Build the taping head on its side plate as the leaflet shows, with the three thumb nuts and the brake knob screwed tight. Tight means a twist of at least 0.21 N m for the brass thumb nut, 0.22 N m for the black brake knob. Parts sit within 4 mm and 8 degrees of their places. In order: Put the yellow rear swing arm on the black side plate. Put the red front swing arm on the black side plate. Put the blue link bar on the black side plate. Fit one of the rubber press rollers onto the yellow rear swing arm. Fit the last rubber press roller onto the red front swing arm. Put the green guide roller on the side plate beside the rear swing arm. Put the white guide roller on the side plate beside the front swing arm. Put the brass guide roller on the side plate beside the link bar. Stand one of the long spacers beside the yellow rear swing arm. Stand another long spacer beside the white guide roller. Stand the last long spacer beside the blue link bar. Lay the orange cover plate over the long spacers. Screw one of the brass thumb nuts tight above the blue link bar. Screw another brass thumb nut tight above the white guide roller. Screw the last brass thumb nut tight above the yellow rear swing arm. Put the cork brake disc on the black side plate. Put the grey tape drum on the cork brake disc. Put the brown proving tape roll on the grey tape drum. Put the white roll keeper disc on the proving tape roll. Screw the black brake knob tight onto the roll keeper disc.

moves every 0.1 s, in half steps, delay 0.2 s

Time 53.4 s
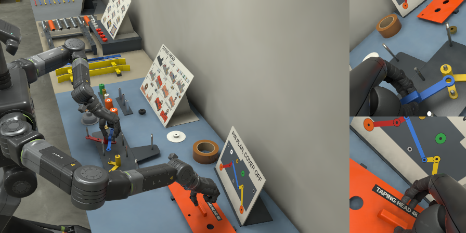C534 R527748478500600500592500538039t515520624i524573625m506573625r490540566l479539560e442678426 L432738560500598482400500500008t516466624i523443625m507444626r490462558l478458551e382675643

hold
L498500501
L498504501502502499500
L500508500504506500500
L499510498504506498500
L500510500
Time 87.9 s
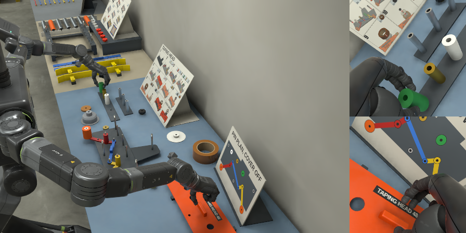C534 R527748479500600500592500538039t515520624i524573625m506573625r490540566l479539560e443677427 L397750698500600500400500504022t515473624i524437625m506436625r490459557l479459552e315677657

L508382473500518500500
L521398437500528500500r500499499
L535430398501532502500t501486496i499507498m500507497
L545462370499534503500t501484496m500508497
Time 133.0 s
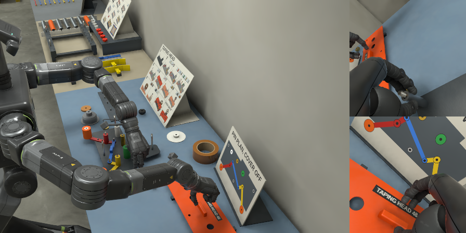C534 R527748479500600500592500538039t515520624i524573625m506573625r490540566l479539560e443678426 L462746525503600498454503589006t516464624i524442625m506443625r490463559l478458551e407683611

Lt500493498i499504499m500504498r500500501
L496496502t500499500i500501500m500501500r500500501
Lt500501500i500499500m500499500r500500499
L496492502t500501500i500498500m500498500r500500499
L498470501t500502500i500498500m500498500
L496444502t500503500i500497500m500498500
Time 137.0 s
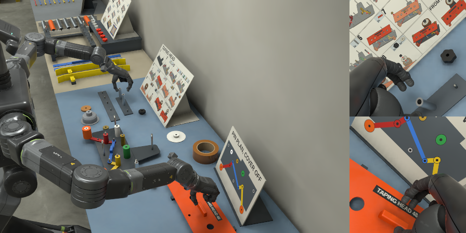C534 R527748479500600500592500538039t515520624i524573625m506573625r490540566l479539560e443678426 L432739666500600500402500479042t515482624i524425625m506424625r490460566l479461560e331674659

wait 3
L497518499t500495500i499505500m500505500
L497538499t500489500i499511500m500511500
L497548499t499489500i500511500m500512500
L497540499t499490500i500512500m500512500
L497530499t500490500i500505500m500505500
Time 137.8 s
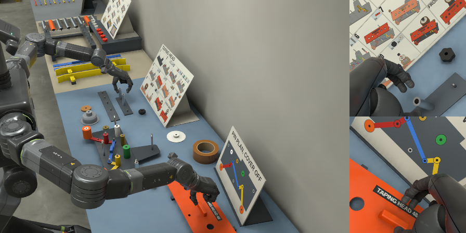C534 R527748479500600500592500538039t515520624i524573625m506574625r490540566l479539560e443678426 L432743666500600500402500479032t516477624i524430625m506429625r490460566l479461560e332675659

L497520499t500497500i500505500m500505500
L497510499t500497500i500503500m500504500
Lt500498499i500502499m500502499
Lt501490497i499503498m500502498r500500498l500499498
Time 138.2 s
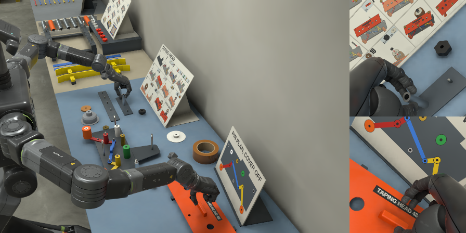C534 R527748479500600500592500538039t515520624i524573625m506573625r490540566l479539560e443678426 L431750666500600500402500479011t515466624i524440625m506440625r490460566l479461560e333677659

Lt502484495i499506498m500505497r500500497l501500497
Lt502485495i499507498m500506497r500500497l501499497
Lt501486495i498508497m500507497r500500497l501499497
Li498509497m500508497r500500497
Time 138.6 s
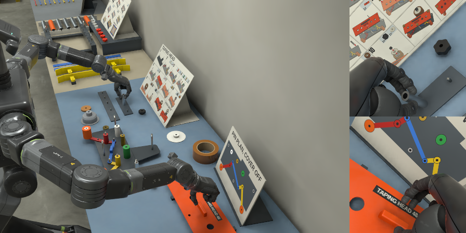C534 R527748479500600500592500538039t515520624i524573625m506573625r490540566l479539560e443678426 L431750666500600500402500479007t515464624i524442625m506441625r490460564l479461558e333677659

Lr500500497l500500498
Lt500492497i499506498m500506498r500500497l500500498
Lt500491497l500500498
Lm499505498r500499498l500499498
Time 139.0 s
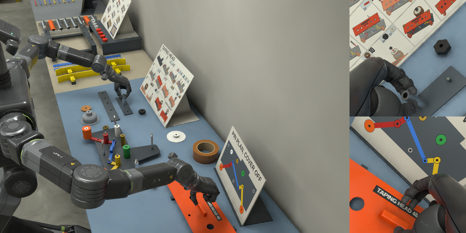C534 R527748479500600500592500538039t515520624i524573625m506573625r490540566l479539560e443678426 L431750666500600500402500479006t516463624i524442625m506442625r490460560l479460555e333677659

Li499505499l500499498
hold
Lr499499499l500499499
hold
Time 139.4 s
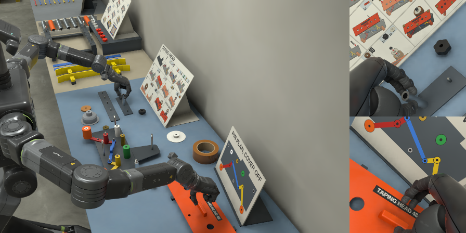C534 R527748479500600500592500538039t515520624i524573625m506573625r490540566l479539560e443678426 L431750666500600500402500479007t515464624i524443625m506442625r490459558l479459552e333677659

hold
Lr500502501
hold
hold
Lr500502501
hold
Lr500502501
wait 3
L498480501
L498460501
L499436498
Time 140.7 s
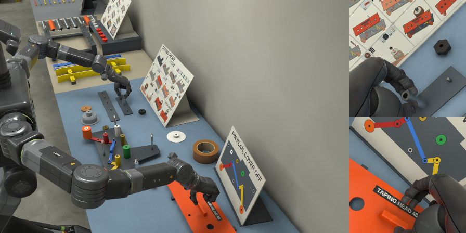C534 R527748479500600500592500538039t515520624i524573625m506573625r490540566l479539560e443678426 L431750666500600500402500479006t515464624i524443625m506442625r490463559l478458551e333677659

L496422497
L499400494500506500500
L498388483501514502500e489472501
L497396447501524502500e494472497
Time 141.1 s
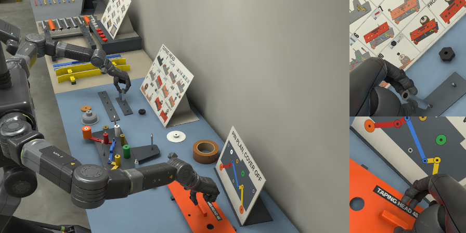C534 R527748479500600500592500538039t515520624i524573625m506573625r490540566l479539560e443678426 L431742666500600500402500479006t515464624i524443626m506442625r490463559l478458551e331675659

L496416410498528501500e496476497
L494452379498532501500
L493478366500532500500
L493494361500532500500
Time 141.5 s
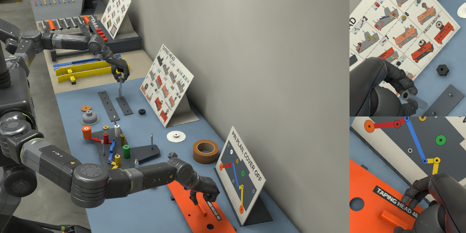C534 R527748479500600500592500538039t515520624i524573625m506573625r490540566l479539560e443678427 L431720657500600500400500493006t515464624i524443626m506442625r490463559l478458551e329670659

L496500367498530501500
L496500380498526501500e538490498
L496500392498524501500e539488498
L494498406500520500500e535486498
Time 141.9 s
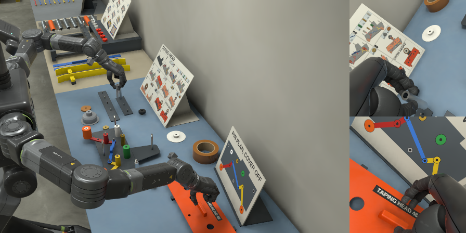C534 R527748479500600500592500538039t515520624i524573625m506573625r490540566l479539560e443678426 L430717631500600501401500514006t515464624i524443626m506442625r490463559l478458551e332669659

L494498420500516500500
L496502437500510500500
L496508450
L498512470
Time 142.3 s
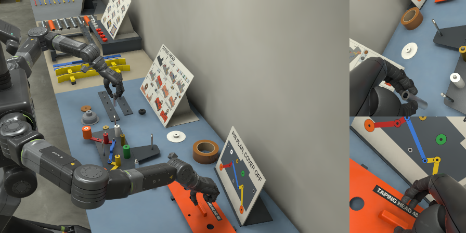C534 R527748479500600500592500538039t515520624i524573625m506574625r490540566l479539560e443678427 L430718611500600501404499528006t515464624i524443626m506442625r490463559l478458551e339666659

L497512486497500499500
L497510495
hold
hold
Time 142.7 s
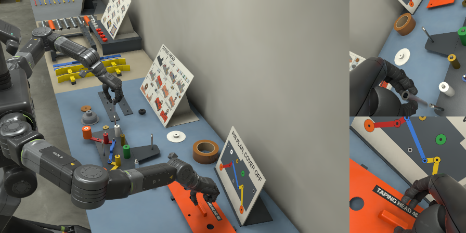C534 R527748479500600500592500538039t515520624i524573625m506573625r490540566l479539560e443678426 L430720604500600501405499530006t515464624i524443626m506442625r490463559l478458551e344667658

hold
hold
hold
L496498502
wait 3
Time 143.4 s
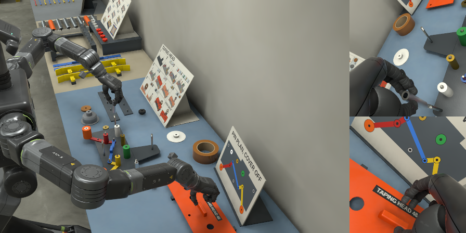C534 R527748479500600500592500538039t515520624i524573625m506573625r490540566l479539560e443678426 L430721604500600500405500530006t515464624i524443626m506442625r490463559l478458551e343667658

L496500502499500498500
L495504503495500494500
L492510502491500491500
L492510502491500491500
L495512503
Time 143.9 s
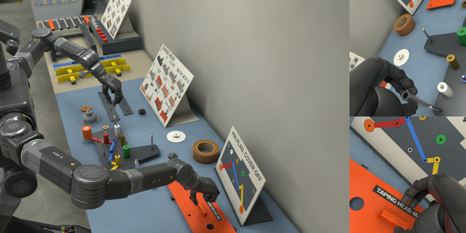C534 R527748479500600500592500538039t515520624i524573625m506573625r490540566l479539560e443678426 L429721604501600499405502530006t515464624i524443626m506442625r490463559l478458551e342668659

L496510502
L500510500
L499508498
L497506499
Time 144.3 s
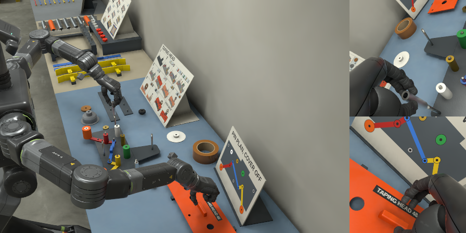C534 R527748479500600500592500538039t515520624i524573625m506573625r490540566l479539560e443678426 L429724604505600495405506530006t515464624i524443626m506442625r490463559l478458551e339670659

L496506500
L498506501
L498504501
L498502501
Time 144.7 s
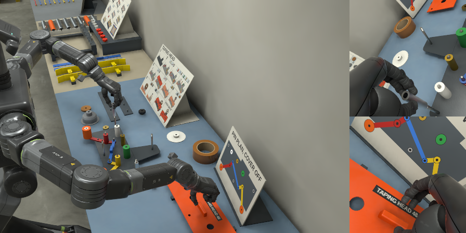C534 R527748479500600500592500538039t515520624i524573625m506574625r490540566l479539560e443678426 L429725604505600495405506530006t515464624i524443626m506442625r490463559l478458551e339671659

hold
hold
hold
L497524499
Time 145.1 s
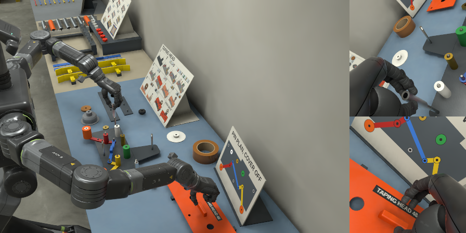C534 R527748479500600500592500538039t515520624i524573625m506573625r490540566l479539560e443678426 L429726604505600495405506530006t515464624i524443626m506442625r490463559l478458551e339671659

L497552499
L498576501e512520501
Re500498500 L498578501
L498562501
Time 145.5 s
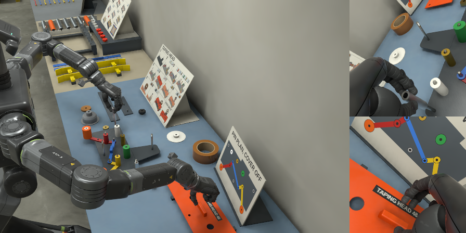C534 R527748479500600500592500538039t515520624i524573625m506573625r490540566l479539560e443678426 L429733604505600495405506530006t515464624i524443626m506442625r490463559l478458551e340673659

L497536499
L497522499
L498512501
hold
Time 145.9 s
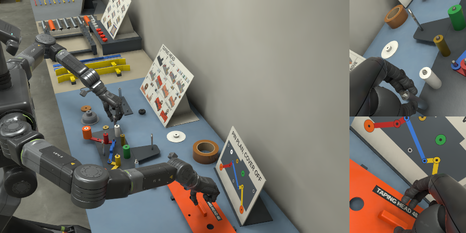C534 R527748479500600500592500538039t515520624i524573625m506574625r490540566l479539560e443678427 L429745604505600495405506530006t515464624i524443626m506442625r490463559l478458551e342676659

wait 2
Lt500495499i499503499m500502499
Lt500499500i500501500m500501500
L498496501t500501500i500499500m500499500
L498492501t500501500i500498500m500498500
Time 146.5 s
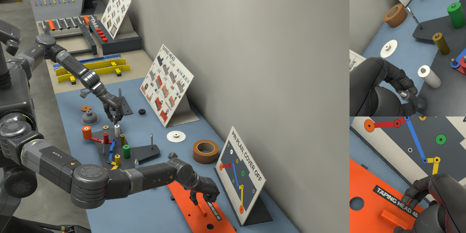C534 R527748479500600500592500538039t515520624i524573625m506573625r490540566l479539560e443678427 L429746604505600495405506530007t515464624i524443626m506442625r490463559l478458551e343677659

L497474499t500502500i500497500m500497500
L496450502500498500500t500503500i500497500m500497500
L498426510500496500500t500509500i500490500m500492500r500499503l500502502
L497418524500492500500t500514500i500486500m500487500l500501503
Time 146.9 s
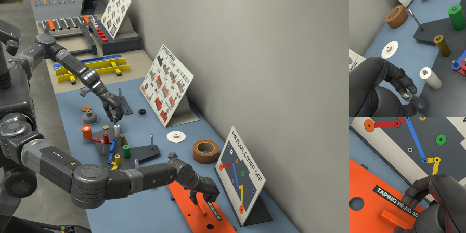C534 R527748479500600500592500538039t515520624i524573625m506573625r490540566l479539560e443678427 L429743604505600495405506530012t515466624i524440626m506439625r490463559l478458551e342676659

L496434561501486502500i500488500m501488500l501502506
L492460601502480504500t500507500r500498504
L491482629502476504500t500503500l500500503
L491494638504476503500l500500502
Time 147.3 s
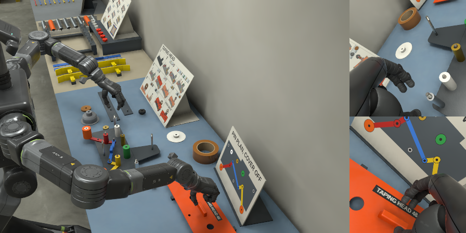C534 R527748479500600500592500538039t515520624i524573625m506573625r490540566l479539560e443678427 L429730610505600495403506524036t515479624i524427626m506427625r490462562l478460555e337672659

L492498640504474503500i499500500r500499501
L493500639504474503500r500499501
L492498637502476504500l500500501
L492498635502476504500e491498500
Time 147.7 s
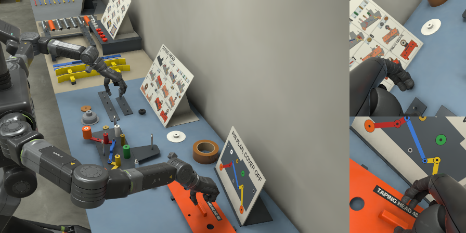C534 R527748479500600500592500538039t515520624i524573625m506574625r490540566l479539560e443678427 L427728636503600498400504508041t515481624i524425626m507425625r490460565l479460559e326673659

L493500625502478504500e496496500
L494502614504480503500e505496502
L493512599503482501500e510500502
L495520581503484501500
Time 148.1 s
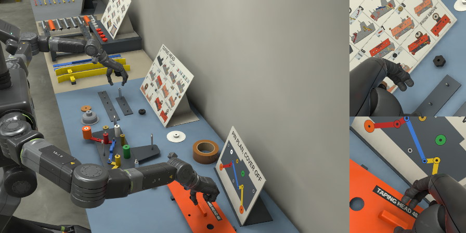C534 R527748479500600500592500538039t515520624i524573625m506573625r490540566l479539560e443677427 L426728663501600499400501492042t515481624i523425626m507425625r490459566l478460559e323673659

L495534559503486501500
L497540538501490502500
L497538520
L499530507
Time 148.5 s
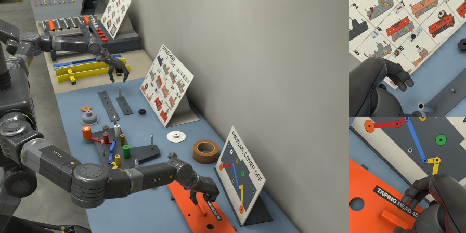C534 R527748479500600500592500538039t515520624i524573625m506573625r490540566l479539560e443677427 L425734681500600500402500480042t515481624i523425626m507425625r490459566l478460559e326673659

L498516501502498499500
hold
hold
hold
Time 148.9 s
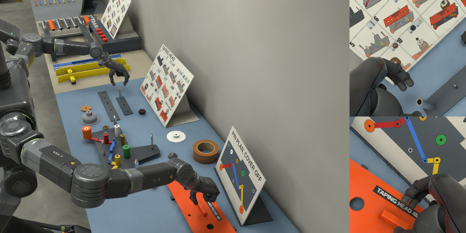C534 R527748479500600500592500538039t515520624i524573625m506573625r490540566l479539560e443677427 L425739683500600500402500478042t515481624i523425626m507425625r490459566l478460559e328675659

hold
hold
L499498498
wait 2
L499518498t500495500i500507500m500506500
L497536499t500489500i500512500m500511500
L496546500t500489500i500514499m500512500
L497542499t500490500m500512500
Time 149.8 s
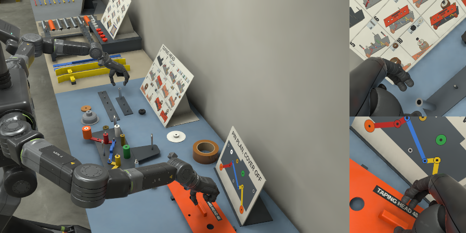C534 R527748479500600500592500538039t515520624i524573625m506573625r490540566l479539560e443677427 L425739683500600500403500478041t515481624i523425626m507425625r490459566l478460559e328675659

L499532498t500491500i500506500m500505500
L499520498t500497500i500504500m500505500
Lt500497500
L497502499t501496499i500502499m500503499
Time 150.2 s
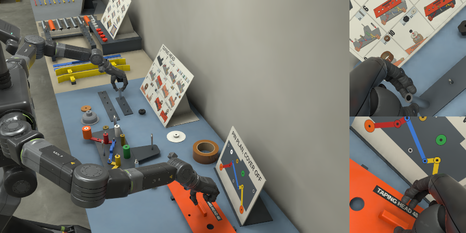C534 R527748479500600500592500538039t515520624i524573625m506573625r490540566l479539560e443677427 L425749683500600500402500478012t515467624i523440625m507440625r490459566l478460559e329677659

Lt501488496i499504498m499505497r500500497l501500498
Lt502484494i499506497m499507496
Lr500500497l501500497
Lt501486495i499508498m500508497r500500497
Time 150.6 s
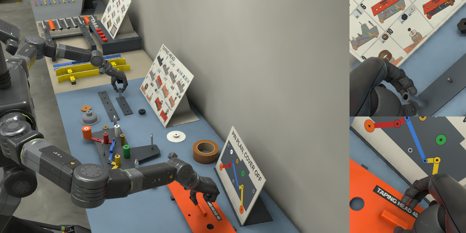C534 R527748479500600500592500538039t515520624i524573625m506573625r490540566l479539560e443677427 L425750683500600500403500478008t515465624i524442625m506442625r490459565l479460559e330678659

Lr500500497l500500498
Lr500500497l500500498
Lr500500497l500500498
hold
